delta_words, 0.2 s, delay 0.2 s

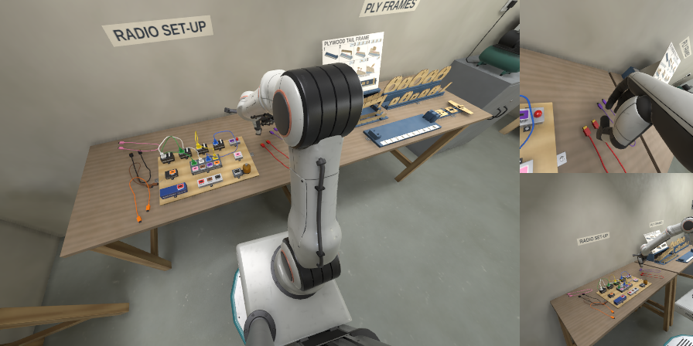R 12 598 718, 8 99 13, 34 -15 93, 8, tips 25 45 154, 25 88 157, 9 62 105, -14 57 94, -30 55 84. Base. Camera 715, 0 81 58, 100 0 0

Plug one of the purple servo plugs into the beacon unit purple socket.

R right 53 down 37 away 37 tipnear 5 cw 11 tipleft 6 open 1t500500500i500500500m500500500r500500500l500500500 B500500500
